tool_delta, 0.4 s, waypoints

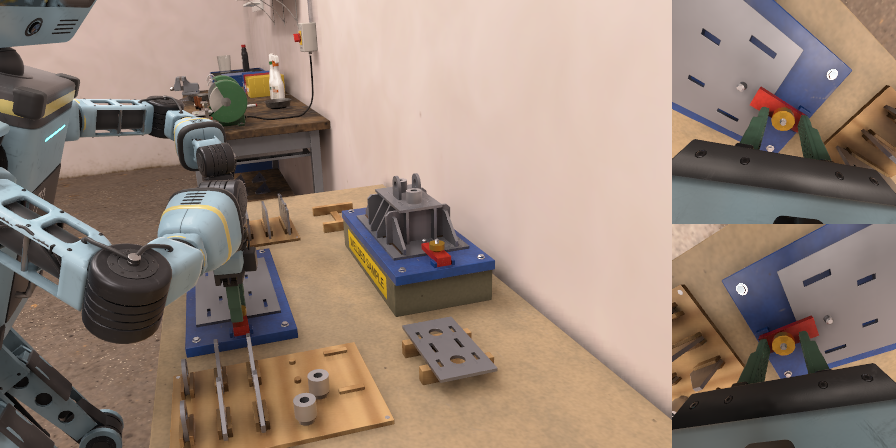R -215 487 947, 0 100 -1, -6 1 100, 42. L -291 487 1270, 0 100 0, -57 0 82, 42. Base. Camera 536, -2 33 94, 100 7 0

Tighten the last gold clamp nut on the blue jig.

R501501499500500393500 L500500499500500393500 B501501500
